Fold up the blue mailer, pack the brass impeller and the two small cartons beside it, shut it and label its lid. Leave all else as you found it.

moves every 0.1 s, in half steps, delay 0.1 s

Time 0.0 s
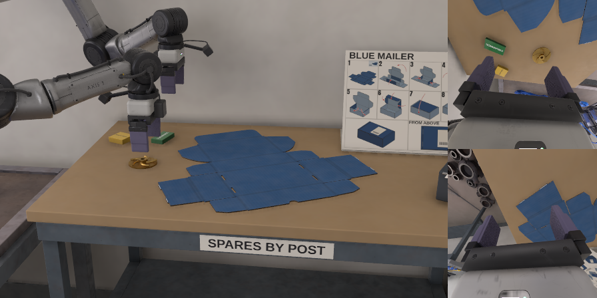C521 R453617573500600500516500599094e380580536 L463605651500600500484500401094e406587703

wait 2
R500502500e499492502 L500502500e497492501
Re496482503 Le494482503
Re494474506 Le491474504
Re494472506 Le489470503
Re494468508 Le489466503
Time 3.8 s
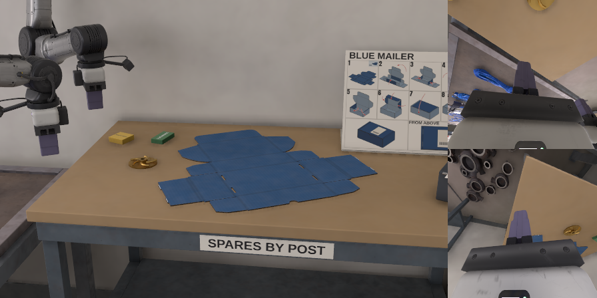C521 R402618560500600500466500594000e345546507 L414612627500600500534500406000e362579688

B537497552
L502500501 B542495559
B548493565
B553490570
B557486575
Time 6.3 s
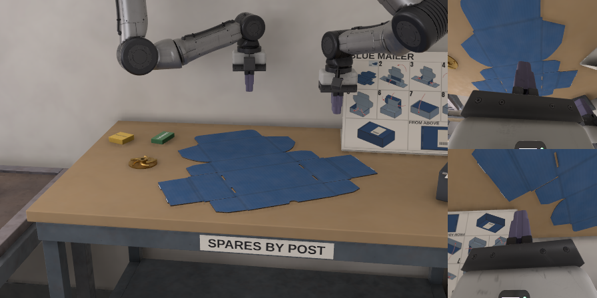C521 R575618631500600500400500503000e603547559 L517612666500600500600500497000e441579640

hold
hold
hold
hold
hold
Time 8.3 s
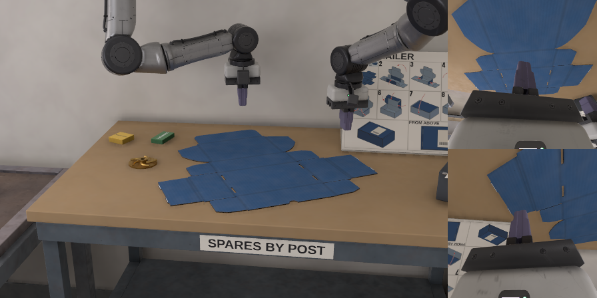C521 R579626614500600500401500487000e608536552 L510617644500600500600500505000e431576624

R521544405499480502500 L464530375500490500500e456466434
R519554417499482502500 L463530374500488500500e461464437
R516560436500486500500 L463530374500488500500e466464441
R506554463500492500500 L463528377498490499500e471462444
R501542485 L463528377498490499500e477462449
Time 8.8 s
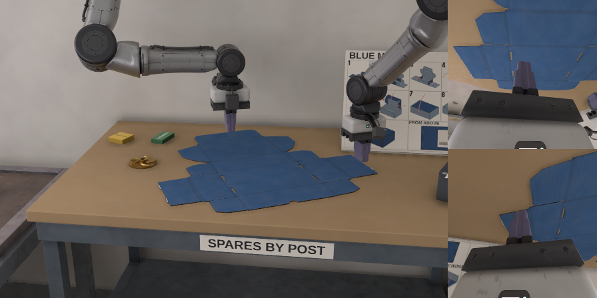C521 R584640592500600500404500471000e609530547 L501625611500600500599500516000e420567607

R503524499 L464528375500490500500e485464451
L464530375500488500500e492466455
L465530373500488500500e499468459
L463530377500490500500e506472463
L465538386500490500500e517480468
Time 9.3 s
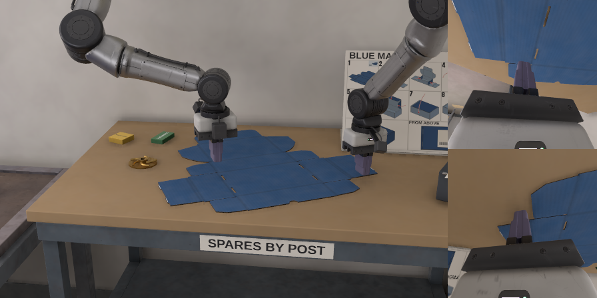C521 R585645590500600500405500469000e607533547 L492633579500600500597500525000e417558595

L471548401498492499500
L483550439498494499500
L493546474
R499500502500498500500 L499530497
hold
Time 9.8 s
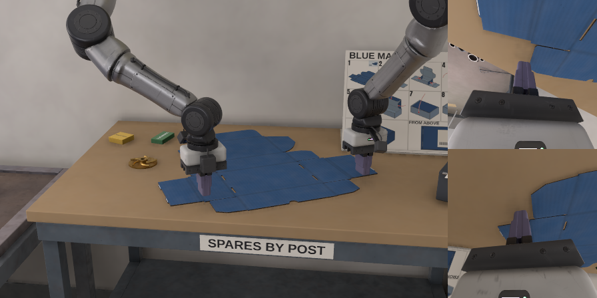C521 R585645590500600500405500469000e607533547 L486644558500600500595500531000e423556590

hold
hold
hold
R500512500 L499512502
R498526499 L499524502
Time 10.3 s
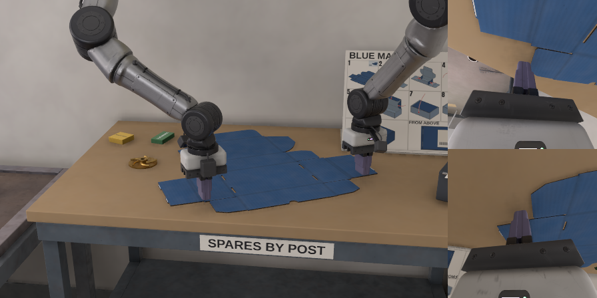C521 R585645590500600500405500469000e607533547 L486645558500600500595500531000e424556590

R498532499 L499530502e519516515
R500528500 L500528500e519518519
R502524501 L502526501e519518519
R500520500 L500522500e517516516
R500512500 L500512500e509510509
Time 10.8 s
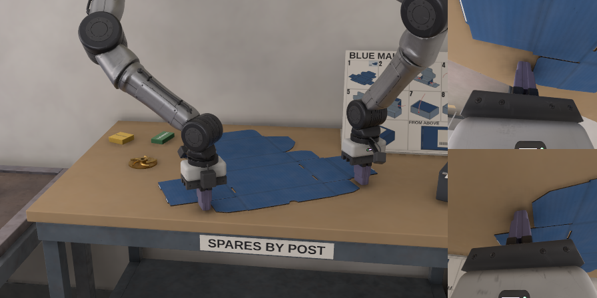C521 R584653590500600500405500469000e603538548 L486653558500600500595500531000e428560594

hold
R500504500500502500500
hold
hold
R498504499500500500500
Le503512515
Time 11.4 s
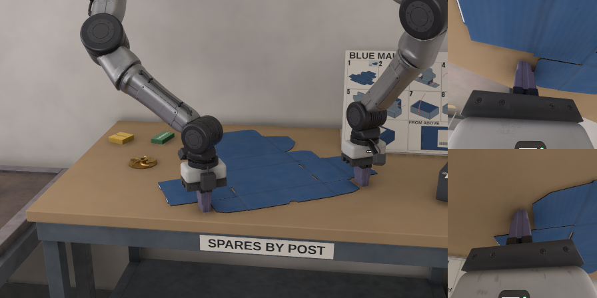C521 R584653590500600500405500469000e603539549 L486653558500600500595500531000e429561595

Le505518525
L502502501
R490502497 L507500504
R482500495 L515498506
R480498494 L517498507
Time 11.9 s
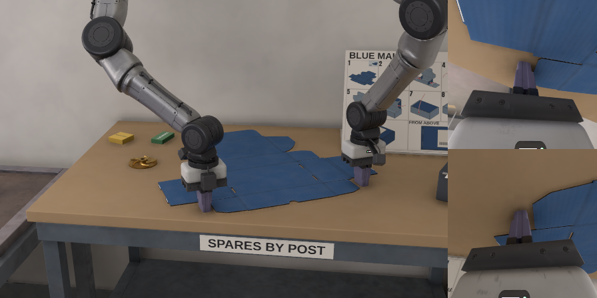C521 R584653590500600500405500469000e602539548 L486653558500600500595500531000e430563598

R487498495 L509498505500502500500
R495498493500502500500 L501498507500504500500
R495498488500508500500 L495496513500506500500
R492496480500514500500 L485496524500512500500
R489496474499518502500 L480496534500518500500
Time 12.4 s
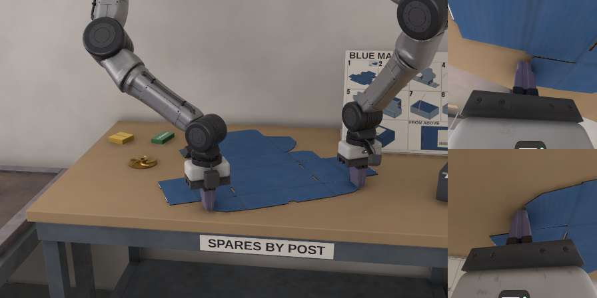C521 R582653588500600500404500471000e601539547 L488653560500600500596500529000e430563599

R486498467499522502500 L474498545501522498500
R482498466500524500500 L472498553501526498500
R478500464500526500500 L472500558500526500500
R477500467500526500500 L474500558500526500500e459516548
R478502473499524502500 L480502555501524498500e466516548
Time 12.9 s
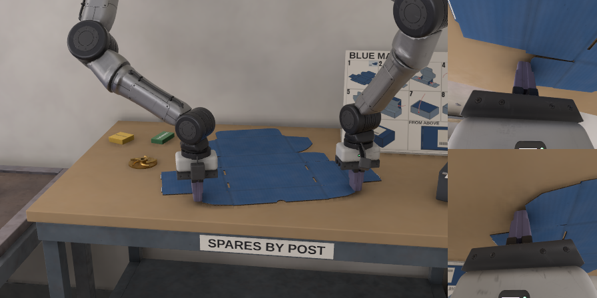C521 R578652581500600500400500490000e597537541 L480652571499600499600501509000e419566606

R478504477499520502500 L484504548501520498500e474514541
R482504483500516500500 L488504535501514498500
R488502489500510500500 L495502522500510500500
R493502496 L499502511
hold
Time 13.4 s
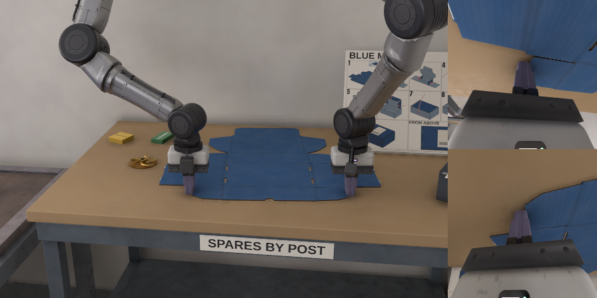C521 R574653575501600500400501506000e592537536 L476653582499600500600501493000e412569615

hold
hold
R496496500
R496494500 L500502500
R494488499
R493480501
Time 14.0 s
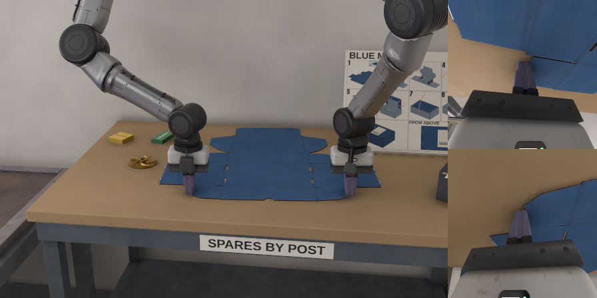C521 R574653575501600500400501507000e592537536 L476653582499600500600501493000e412569616

R488470501 L500502500
R486462501
R477456501
R469456504
R460460504
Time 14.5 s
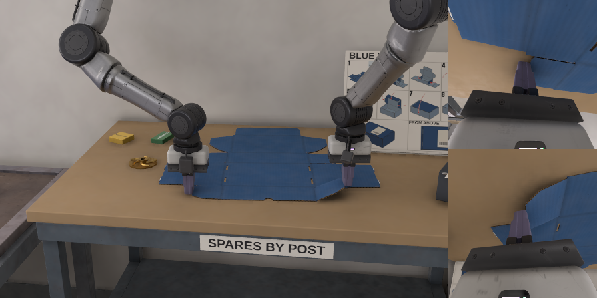C521 R572645576501600500400501507000e594532534 L476653582499600500600501493000e412569616

R452466504
R444480504502500505500
R435496504502500510500
R427514505501500519500
R431524507502500522500
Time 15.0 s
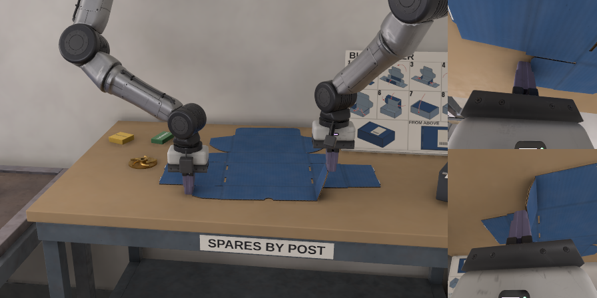C521 R560637576498600500400498507000e591530530 L476653582499600500600501493000e412569616

R442532508502500522500
R444538504500500521500
R457542504501500514500
R471542503500500509500
R484536501500500504500 L502500501
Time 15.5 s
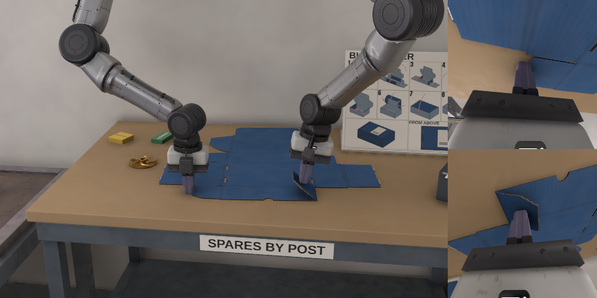C521 R545646577481598501402481507000e585539533 L476653582500600500600500493000e412569616

R493526501 L504500500
R498514499 L504496500
L505492498
L505486498
L507478499
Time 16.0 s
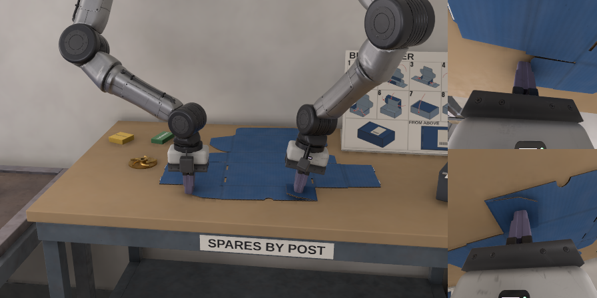C521 R543651578479598501402479507000e583543535 L476653582499600500600501493000e412569615

L512468499
L516462499
L526456498
L533454497
L543458496e516502491
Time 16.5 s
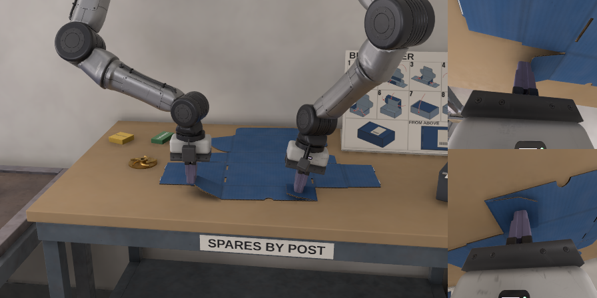C521 R543651578479598501402479507000e583543535 L478645582499600500600501493000e410567614

L549466497e527506492
L559480495499500493500e536508492
L564494495499500488500e541508495
L564508495499500484500
L564522495500500479500
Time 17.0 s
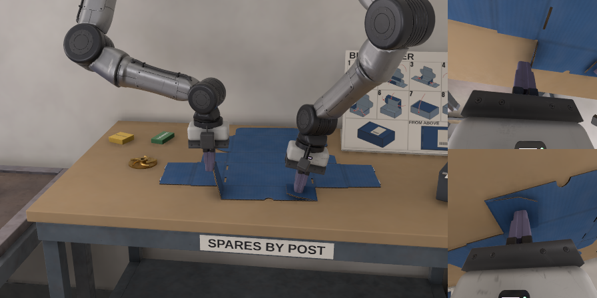C521 R543651578479598501402479507000e583543535 L491638581503600500600497493000e417568611

L561532496498500478500
L556538498497500480500
L540544496499500486500
L528544499500500491500
L514536499
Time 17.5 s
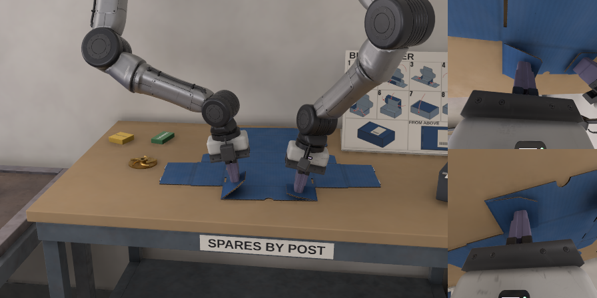C521 R543651578479598501402479507000e583543535 L505646580519598499598481493000e427571612

L507524499
L502512501
hold
L500504500
Le503506508
hold
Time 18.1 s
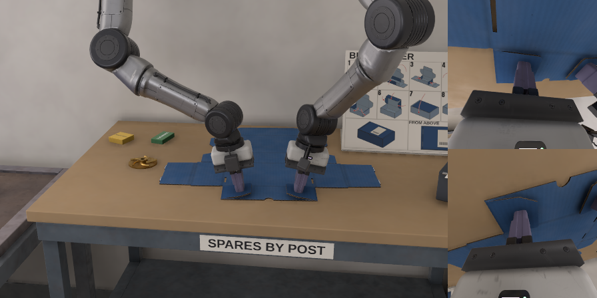C521 R543651578479598501402479507000e583543535 L507651580520598499598480493000e431571613

hold
R498482499 L500482500
R497456501 L502456501
R497424501 L503422499
R504408509499500497500 L500408509499500502500
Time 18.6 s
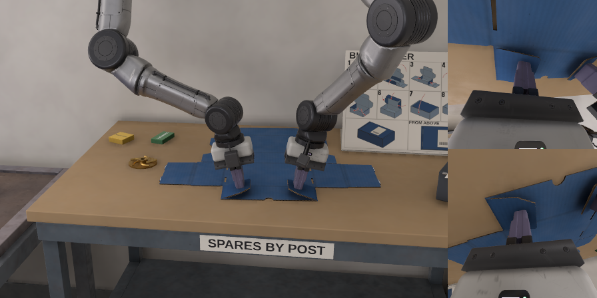C521 R542647578479598501402479507000e584541533 L508647580520598499598479493000e429572613

R521424543499500488500 L487424545501500512500e468498510
R543456581500500479500 L471458589502500522500e471508534
R558486612500500475500 L457488620503500524500e472514549
R568500615499500477500 L451502623503500524500e468514556
R573510606498500483500 L443510617501500519500e458512562
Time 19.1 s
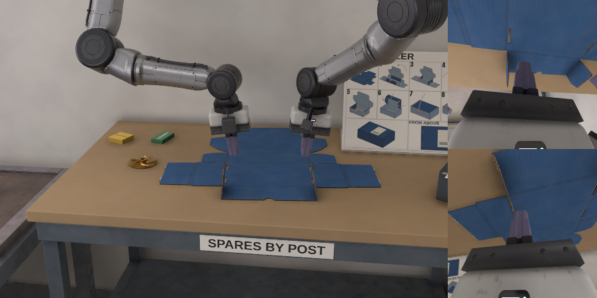C521 R550632592491600501401491507000e588538534 L503632595509600499599491493000e421572617

R582514602499500488500 L438516614501500512500e447506567
R584518598 L432520611e436500570
R584522594 L430522608e433494571
R581532586 L434532599e439490568
R572540574 L442542585502500501500e453490559
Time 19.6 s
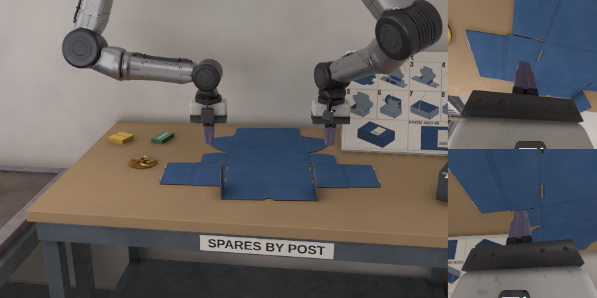C521 R570636618500600500400500507000e592550550 L486636624500600499600500493000e407573634

R544546546 L463546553
R518542517 L484544521
R503528499 L497528501
hold
hold
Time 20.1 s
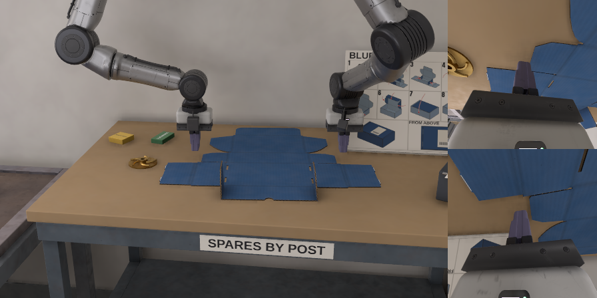C521 R580646628500600500400500507000e593557560 L478646636500600500600500493000e401572642

hold
hold
hold
R500510500 L500510500
R500522500 L500522500
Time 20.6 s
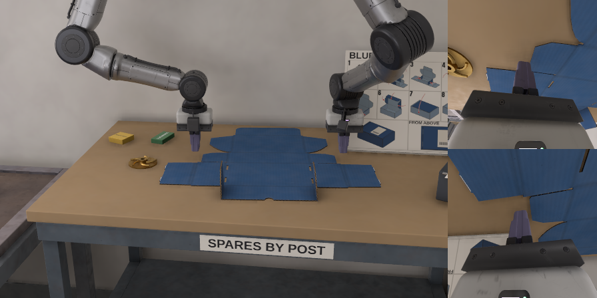C521 R580646629500600500400500507000e592557560 L478646636500600500600500493000e401572642

R500536500 L500536500
R497540501 L500540500
R491528500 L507528499
R484512501 L513510498
R486502501 L510502498
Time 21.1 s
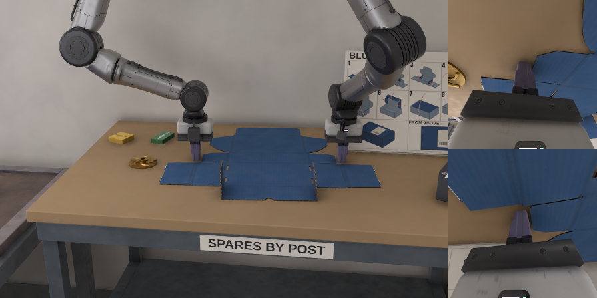C521 R579653629500600500400500507000e589560563 L478653636500600500600500493000e404573642

hold
R493498501
R495494502
R493486501
R493478501
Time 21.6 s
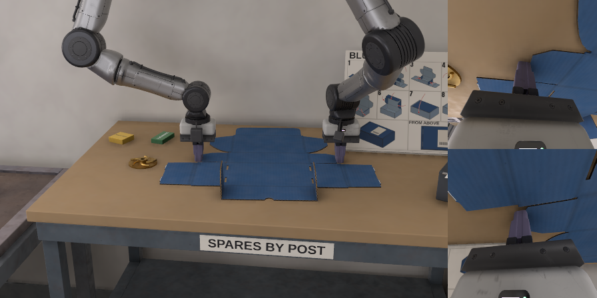C521 R578653629500600500400500507000e589560562 L480653635500600500600500493000e405574641

R488470501
R484462501
R475456500
R467456503
R458460503
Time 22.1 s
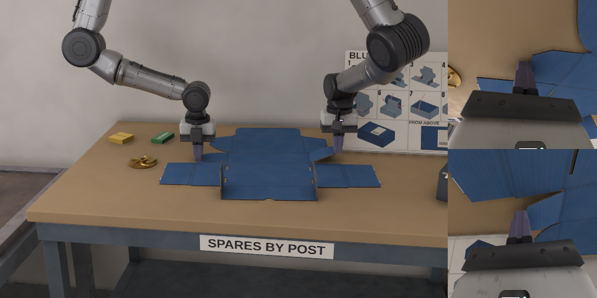C521 R576645629501600500400501507000e590558560 L480653636500600500600500493000e405574641

R451466503
R442480503499500506500
R435496504501500512500
R432512505502500517500
R434522506502500522500
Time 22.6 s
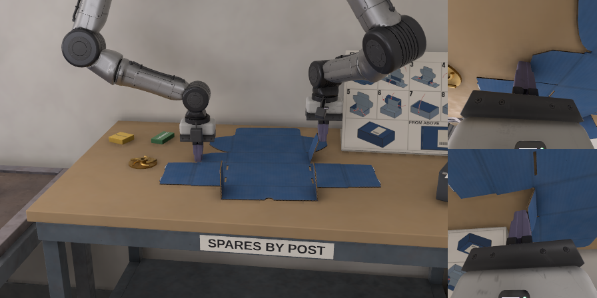C521 R563638630497600500400497507000e587559558 L480653636500600500600500493000e405574641

R436532505502500522500
R444540504501500519500
R458544503501500514500
R471542503500500509500
R483534502 L500500500
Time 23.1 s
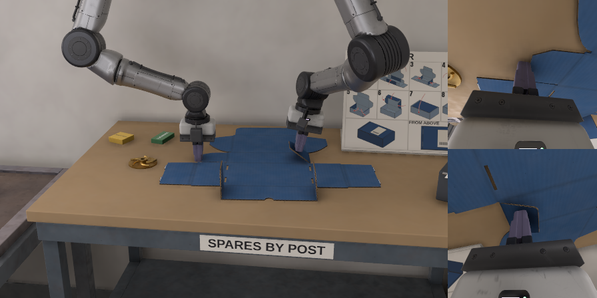C521 R549646631481598501402481507000e580564561 L480653636500600500600500493000e405574641

R491526500 L503500499
R498514499 L504496500
L504492500
R500506500500500500500 L504486500
L507480499
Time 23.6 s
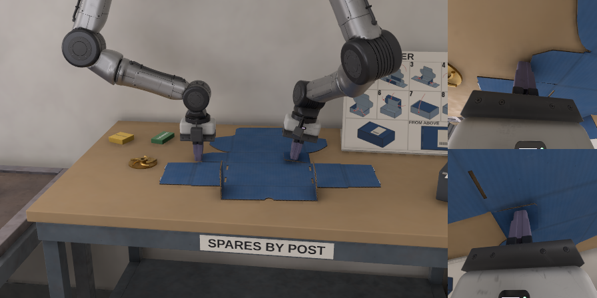C521 R546651631479598501402479507000e577566562 L480653636499600500600501493000e406574641

L512468499e497500505
L516460499
L526454498
L533454497
L543458496
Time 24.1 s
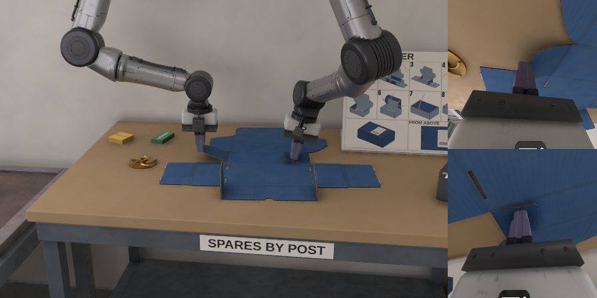C521 R546651631479598501402479507000e578566562 L482645635499600500600501493000e405573641

L549466497499500497500
L559480495499500493500
L564496495498500490500
L565512496499500484500e541512504
L564520498498500478500
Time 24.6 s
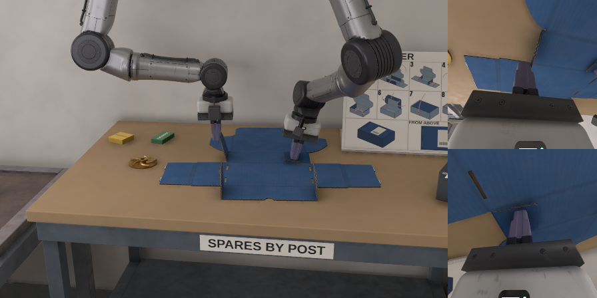C521 R546651631479598501402479507000e577566562 L494638634502600500600498493000e413576639

L561530496498500478500
L555538495497500480500
L540544496499500486500
L526544498500500491500
L514536499
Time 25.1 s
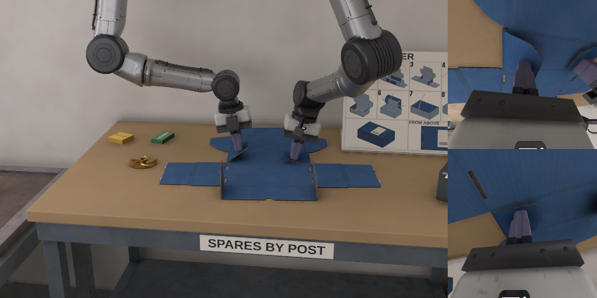C521 R546651631479598501402479507000e577566562 L509646633519598498598481493000e422578640

L507524499
L502512501
hold
hold
R498482499 L502482501
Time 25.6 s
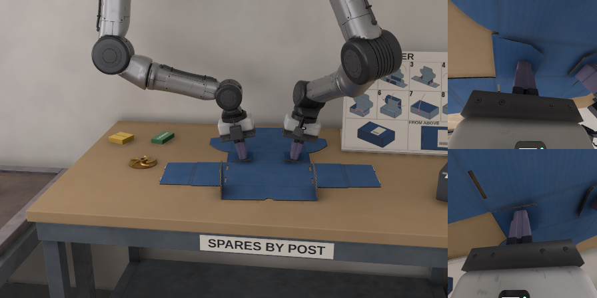C521 R546651631479598501402479507000e577566562 L511651633520598499598480493000e425578639

R498456499 L502456501e488500505
R496422500 L504424500
R495404497501496498500 L504408493501504503500
R490418477501476485500 L495418463502520517500
R486450454502454471540 L482442432506538531540
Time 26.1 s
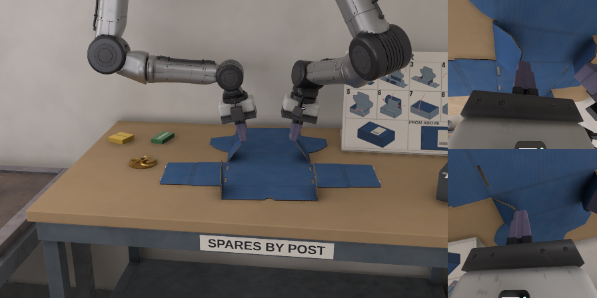C521 R545635631481598502402481504000e581563559 L512635632519598499598481491000e422578639

R481480447503436472540 L475470414507552529540e532502487
R479498450504426480540 L473488414505562521540e523502499
R479510462503420486540 L472500420503568511540e514502507
R479514466501420494540 L474502421502570505540e510502507
R478516468500420500540 L471504422499572502540e509502509
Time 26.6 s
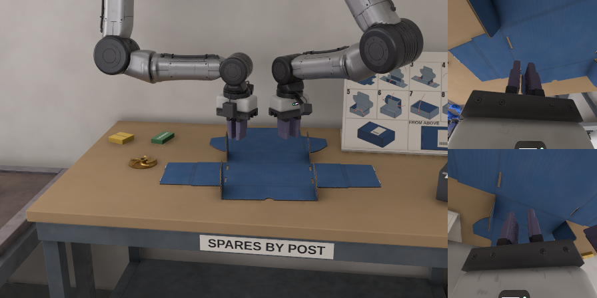C521 R540632619500600500416500446024e586559557 L506630611500600500582500443016e428578637

R477518470500418500540 L475502423500572500540e512502507
R476524472500418500540 L476502422500572500540e516502504
R469534472500420500540 L474502421500572500540e523502499
R466554475500432500532 L476502422497572501540e526502498
R464570483499446502500 L476502426497570501537
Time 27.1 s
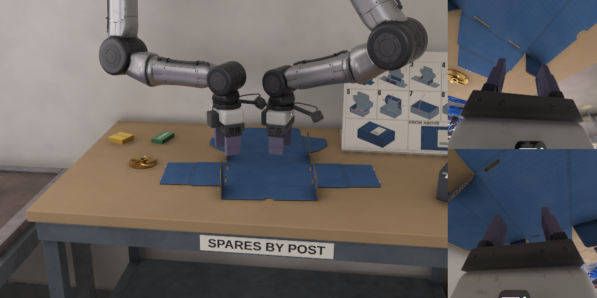C521 R534639611501600500473500404069e591559562 L499630591500600501531501405061e432579638

R473568490499466502500 L479502437500558500500
R487554495500486500500 L486500454500540500500
R498538499 L494500477500522500500
R500526500500500500500
R501514503
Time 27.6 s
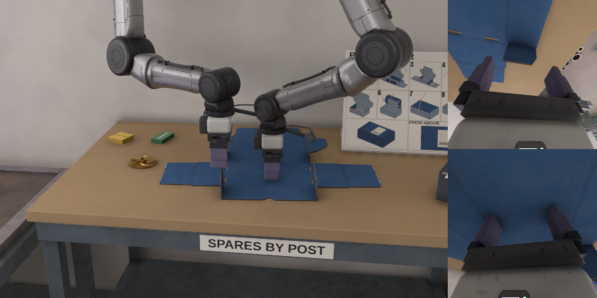C521 R529653609500600500493500400088e586564567 L496630579500600501492501400094e437579636

L499500502
L497500501
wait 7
R500514500 L498510504
R499518497 L498524504
R500520496 L496540503
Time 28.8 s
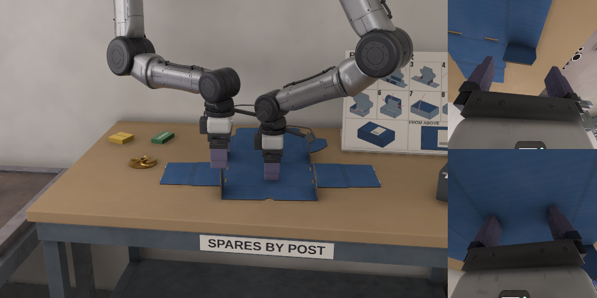C521 R529653609500600500493500400088e585564567 L496631579500600500493500400094e437579636

R498522495 L497548501
L496552498
R499522493 L497550501e512502502
L498532512
L500512525
